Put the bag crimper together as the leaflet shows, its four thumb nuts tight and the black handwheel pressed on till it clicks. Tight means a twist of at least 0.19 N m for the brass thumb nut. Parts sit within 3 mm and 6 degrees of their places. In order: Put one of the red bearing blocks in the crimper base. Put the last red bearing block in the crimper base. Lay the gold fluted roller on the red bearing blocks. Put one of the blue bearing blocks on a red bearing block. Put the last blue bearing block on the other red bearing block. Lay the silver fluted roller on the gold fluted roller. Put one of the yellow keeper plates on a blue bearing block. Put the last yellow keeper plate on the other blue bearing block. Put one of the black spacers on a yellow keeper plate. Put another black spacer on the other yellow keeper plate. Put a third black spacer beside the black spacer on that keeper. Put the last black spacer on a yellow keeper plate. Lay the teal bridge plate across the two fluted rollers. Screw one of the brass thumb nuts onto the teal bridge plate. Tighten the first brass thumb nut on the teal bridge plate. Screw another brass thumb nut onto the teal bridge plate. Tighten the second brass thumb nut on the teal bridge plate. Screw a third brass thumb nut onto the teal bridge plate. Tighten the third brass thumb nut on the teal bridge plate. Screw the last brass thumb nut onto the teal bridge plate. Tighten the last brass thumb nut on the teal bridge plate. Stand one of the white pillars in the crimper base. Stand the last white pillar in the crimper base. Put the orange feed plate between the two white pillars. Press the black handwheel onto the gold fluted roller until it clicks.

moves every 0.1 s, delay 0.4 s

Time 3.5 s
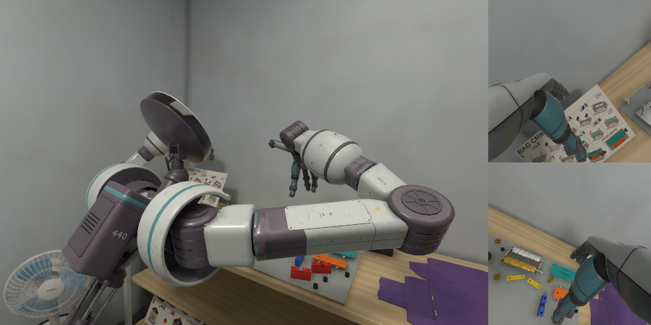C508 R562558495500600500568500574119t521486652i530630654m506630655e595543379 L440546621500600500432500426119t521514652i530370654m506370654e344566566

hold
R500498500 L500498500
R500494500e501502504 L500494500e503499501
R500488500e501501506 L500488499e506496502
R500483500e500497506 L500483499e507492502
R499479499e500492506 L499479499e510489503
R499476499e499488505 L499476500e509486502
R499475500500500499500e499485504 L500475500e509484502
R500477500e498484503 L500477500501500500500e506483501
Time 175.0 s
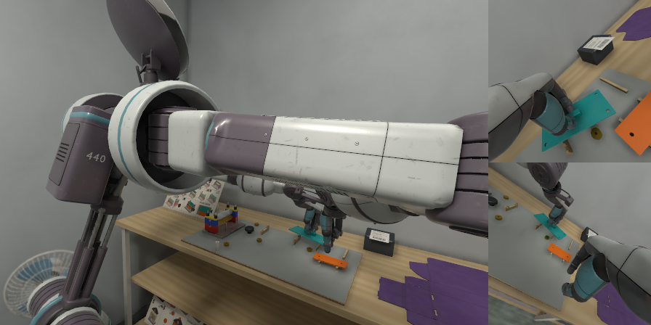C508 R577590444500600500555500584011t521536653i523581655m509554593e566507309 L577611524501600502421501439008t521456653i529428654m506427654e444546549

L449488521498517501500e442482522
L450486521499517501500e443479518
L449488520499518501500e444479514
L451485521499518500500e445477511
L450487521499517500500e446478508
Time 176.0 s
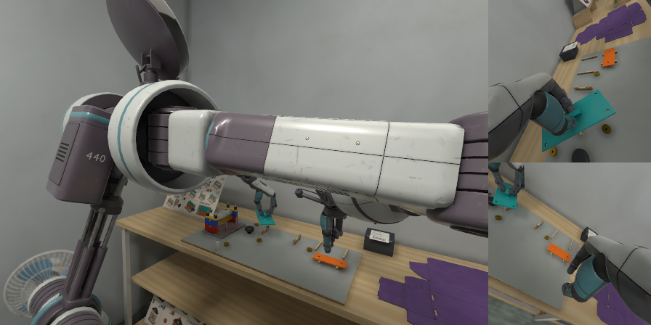C508 R577591444500600500555500584011t521536653i523581655m509554593e566507310 L522598546501600501400501501008t521456653i529428654m506427654e384528568

L450486521499517501500e459488493
L450487521499517501500e462488492
L450490521499518501500e465491491
L451495521499517501500e469495491
L464505516499513501500e479500493
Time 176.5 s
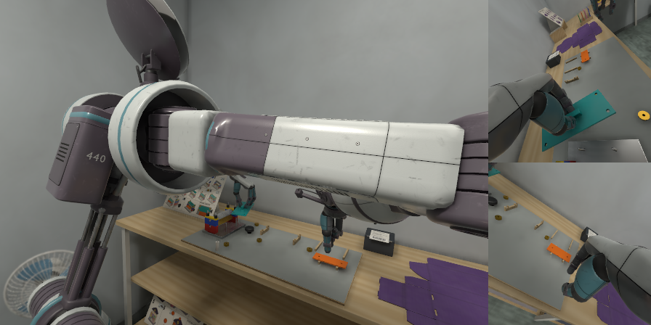C508 R577591444500600500555500584011t521536653i523581655m509554593e566507310 L496592556500600501405500532008t521456653i529428654m506427654e360522565

L481515509499507501500e492504497
L494515503e500504499
Le501502500
L501499500
hold
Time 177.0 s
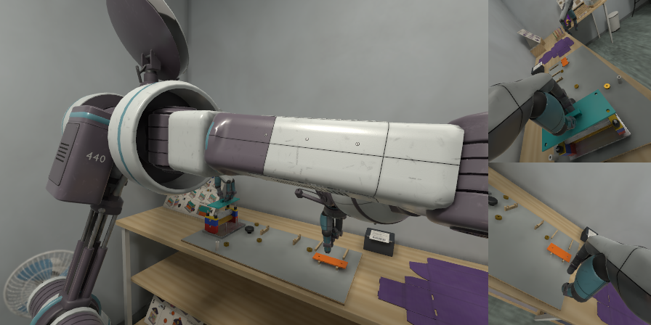C508 R576590444500600500555500584011t521536653i523581655m509554593e566507310 L476591563501600500416500554008t521456653i529428654m506427654e346520561

hold
hold
hold
L501500500500500499500
L501501499500500498500
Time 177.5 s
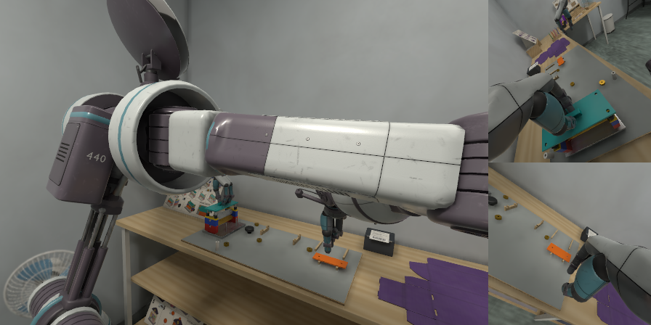C508 R577591444500600500555500584011t521536653i523581655m509554593e566507310 L475594564500600500416500554008t521456653i529428654m506427654e347521561

L500502499
L500502500
L500503500
L500504500
L500504500
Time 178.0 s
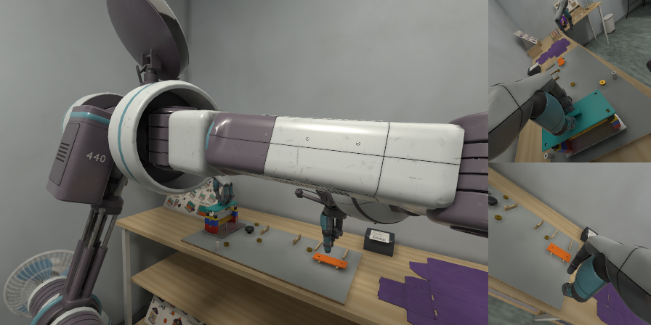C508 R577591444500600500555500584011t521536653i523581655m509554593e566507310 L475595564501600500416501554008t521456653i529428654m506427654e346521561

L500504500
L500504500
L500504500
L500504500
L500505500
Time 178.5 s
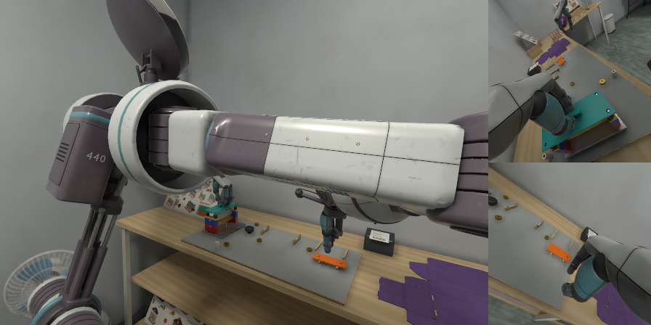C508 R577591444500600500555500584011t521536653i523581655m509554593e566507310 L475597564502600500416501554008t521456653i529428654m506427654e347522561

L500505500
L500499500
hold
hold
hold
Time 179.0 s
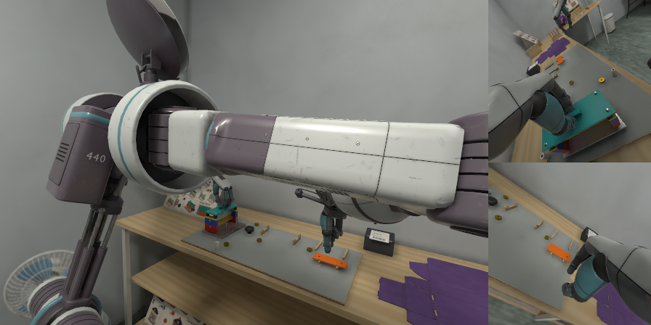C508 R577590444500600500555500584011t521536653i523581655m509554593e566507310 L475599564502600500416501554008t522456653i529428654m506427654e347523561

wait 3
L500500499
L500500498
hold
L501500500
hold
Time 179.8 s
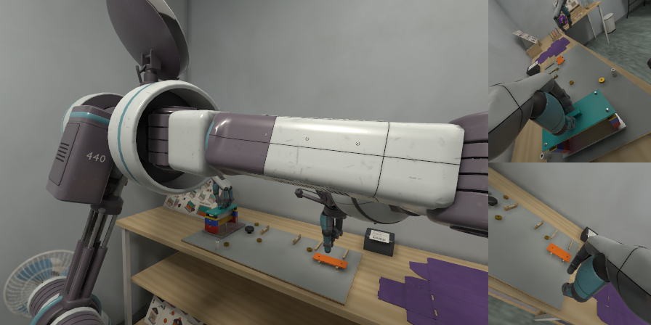C508 R577591444500600500555500584011t521536653i523581655m509554593e566507310 L475599564502600500416501554008t521456653i529428654m506427654e347523561

hold
L500499501
L499499501
hold
L499499500
L499500499
Lt504475490m500509496
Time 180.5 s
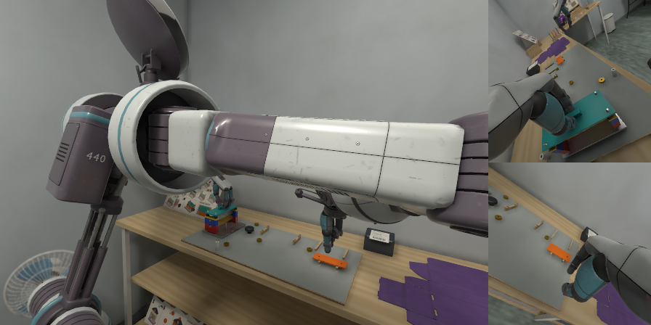C508 R577591444500600500555500584011t521536653i523581655m509554593e566507310 L476600564501600500416501554008t522456653i529428654m506427654e347523561

L500500499
L500500500
L501501500
L500502500
L500502500
hold
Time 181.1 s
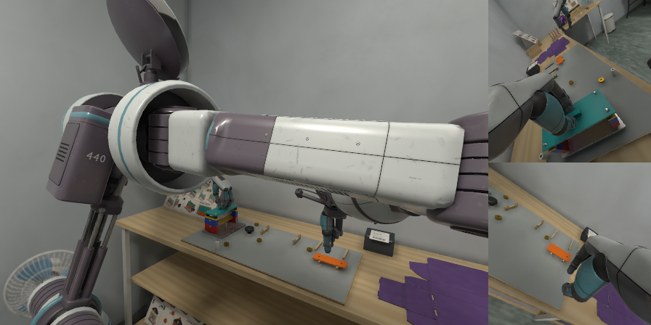C508 R577590444500600500555500584011t521536653i523581655m509554593e566507310 L475600564502600500416501554008t522456653i529428654m506427654e347523561

hold
Rt500499500i500501500
Rt500492502i500510502m499500508
Rt500476503i501526502m498509531
Rt500465502i505533502m498540555
Rt501464498i508532498m500566551
Rt500472496i507523497m502561529
Ri506514496m503540507
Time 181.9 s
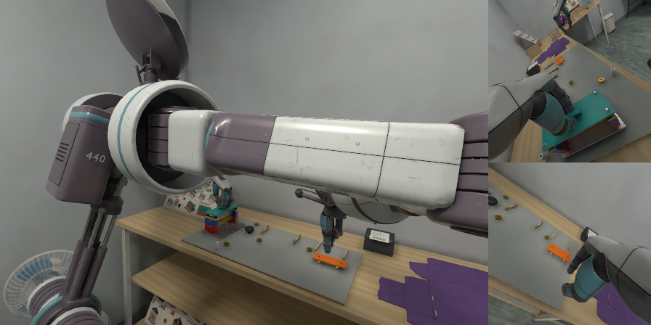C508 R577591444500600500555500584018t521531654i523586656m508554597e566507310 L475600564502600500416501554008t522456653i529428654m506427654e347523561

Rt500492498m501518500
hold
Rm500503500
R500501504500499500500t500502501i501501500m500497500 L500503500t503483494i500512496m500506497
R501505514500497500500t500505501i501498499m500493500 L500501501t501496499i500503499m500501499
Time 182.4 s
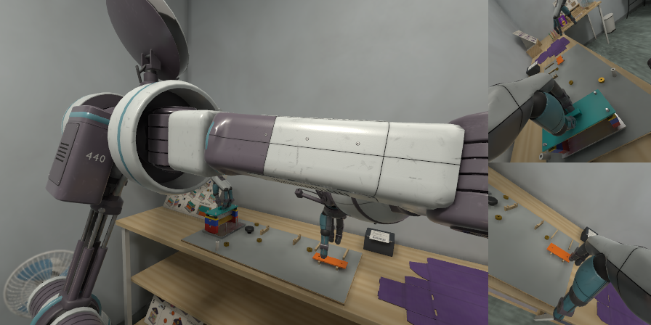C508 R577591444500600500555500584116t521488652i532624655m509625655e566507310 L475600564502600500416501554008t522456653i529428654m506427654e347523561

R502510526500494500500t500509501i500494499m500490500 L500500501t500501500i500499500m500499500
R503515538500492500500t500511501i500491499m500489500
R503517544500490500500t500511501i500491500m500489500 Li500499500m500499500
R503518547500490500500i500490500m500489500 Lt500501500m500499500
R504517547501490500500t500504499i500490500m500489500e522503548 L499497501t500503500i500496500m500496500
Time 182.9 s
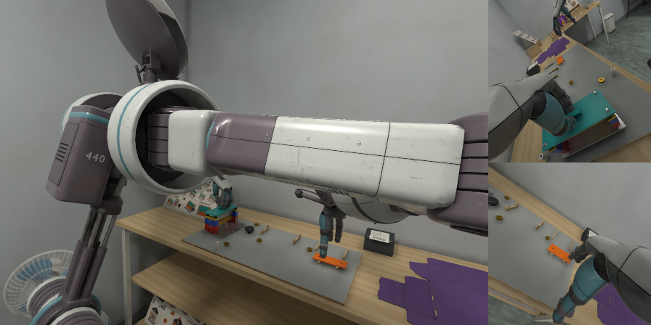C508 R577592447500600500552500585114t522489653i534623655m509625655e570508315 L475600564502600500416501554010t522457653i529427655m506427654e347523561

R503517546501489500500t500502498i500489500m500489500e519503548 L498486501t500504500
R503517546501489499500t500505499i500489500m500489500e517503548 L493475505500498500500i500496500
R503518546501490500500t500508500i500489500m500489500 L482471513500495500500
R503517546501490500500t500510500i500489500m500489500 L471472521499493500500i500499500
R503517546501490500500t500511500i500489500m500489500 L464475526499492500500
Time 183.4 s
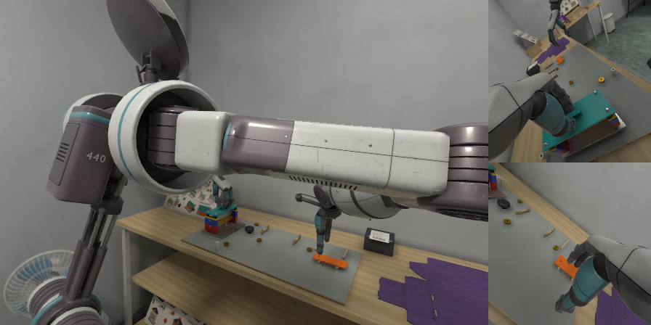C508 R578602473499600499534501594083t522503654i533606655m509606655e582510340 L475598564501600500416501554017t521461653i529423655m506423654e346522561

R503518546501490499500t500510500i500489500m500489500 L461481527500491500500i501500500
R503519546501490499500t500510500i500495500m500495500 L461484528500490501500e468484484
R503520541501491500500t500511500i500496500m500496500 L461483528500490501500
R503520529501493500500t500511500 L462482528500490501500
R501519515500496500500t500501500i500498500 L461484527500491501500
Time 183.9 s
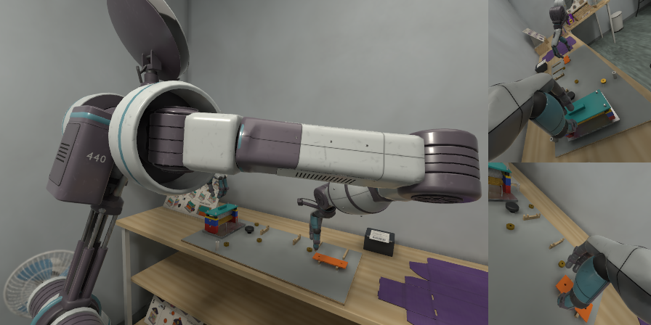C508 R580610495499600500518501598055t522515654i534590655m509591655e587513367 L462585573502600500411502545020t521462653i529421655m506422654e332516555

R501510505t500503499i500497499m500496499 L461481527500491500500
Rt500502500i500500499m500499500 L461480527500490500500
Rt500502500 L461482528500490501500
Rt500505499i500499500m500499499 L462483528500491501500
Rt499501500i500502501m500501500 L462483529500491501500
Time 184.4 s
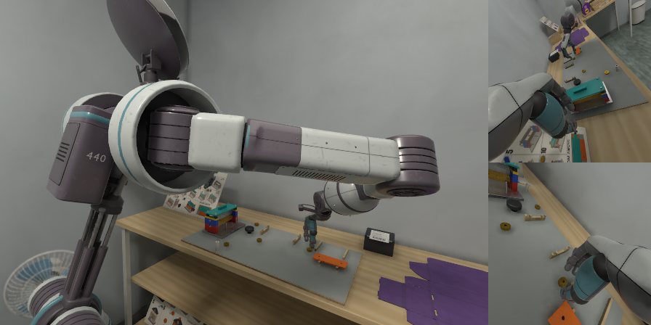C508 R580620511499600499505501600038t522526654i533584655m509585655e588516383 L442576587501600500404501529020t521462653i530421655m506422654e318509546

Rt500502500 L464484527500491500500
Rt500505500i499500500m500499500 L471487521500492500500
Rt500501500i500499500m500501500 L479491514500495501500
L491495507500498501500
Ri501500500
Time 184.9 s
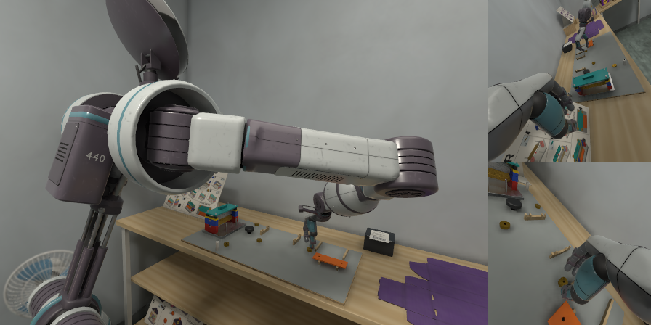C508 R581620511500600500506500600033t522530653i533584654m509583654e588516382 L421567602500600500401500511020t521462653i530421655m506422654e308505538

hold
L500500500
R499500500
R499502500
R499504499
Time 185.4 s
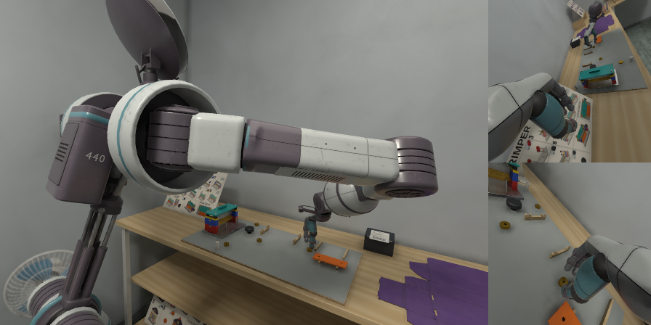C508 R581620511500600500506500600032t522531653i534584655m509585654e588516382 L414564607500600500400500505020t521462653i530421655m506422654e306504536

R500505499500500499500
R500506500
R500506500
R500505500
R501504500
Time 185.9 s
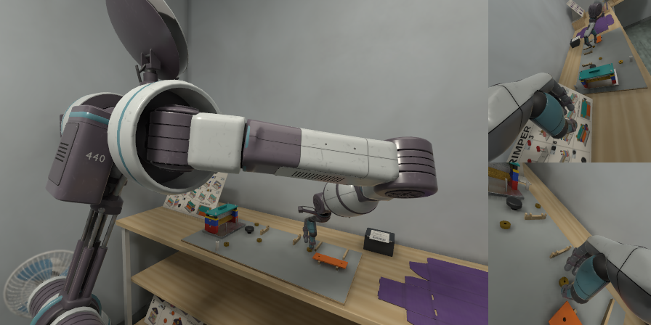C508 R580621510500600500506500600033t522531653i534584654m509585654e588517382 L414563607500600500400500505020t521462653i530421655m506422654e306504536

R500505500
R500505500
R500505500
R500505500
R500506500
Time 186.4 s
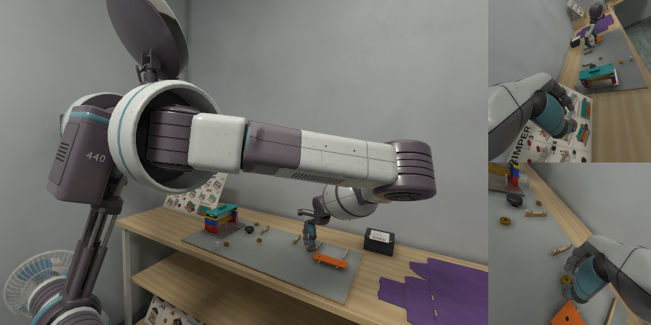C508 R580624511500600500506500600033t522531653i534584654m509585654e587518383 L414563607500600500400500505020t521462653i530421655m506422654e306504536

R500506500e500500503
R500505500
R500505500
R500500500
Rt500501500
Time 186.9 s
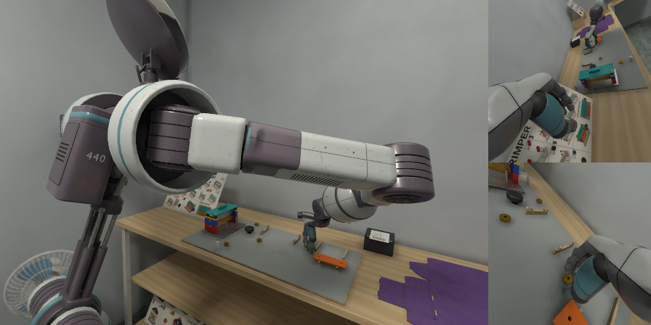C508 R580627510500600500506500600033t522531653i534584654m509585654e587519384 L414564607500600500400500505020t521462653i530421655m506422654e306504536

hold
hold
hold
hold
Rt500503500i500497500m500497500
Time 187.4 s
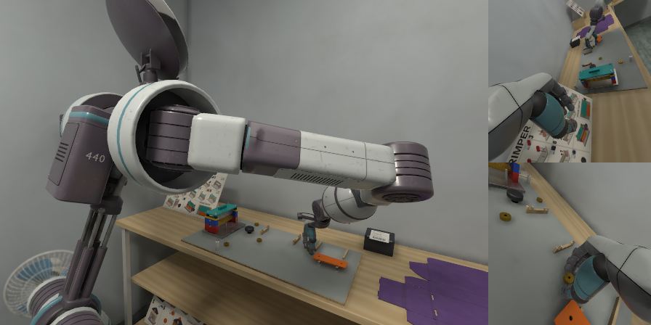C508 R580627510500600500506500600033t522531653i534584654m509585654e587519384 L414564607500600500400500505020t521462653i530421655m506422654e306504536

Rt500505500i500495500m500496500
Rm500496500
Rt500505500i500495500m500495500
Rt500504500i500495500m500496500
Rt500504500i500495500m500495500
Rt500505500i500495500m500495500
Rt499500500i499500500m500495500
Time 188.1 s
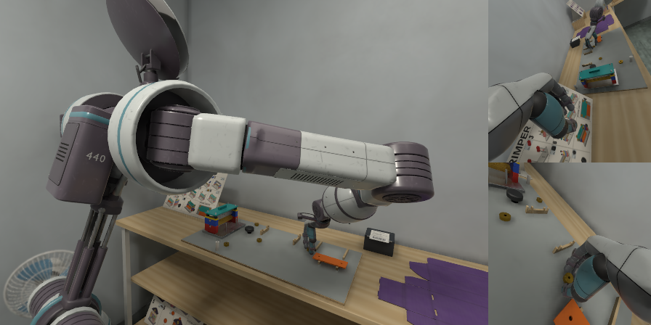C508 R580627510500600500506500600025t522535653i534579655m509581654e587519384 L414563607500600500400500505020t521462653i530421655m506422654e306504536

Rt500503499i499498499m500500499
Rt500507498i499496499m500499499
Rt501511497i499495498m500498498
Rm500497499
R497496501i499495499m500496499
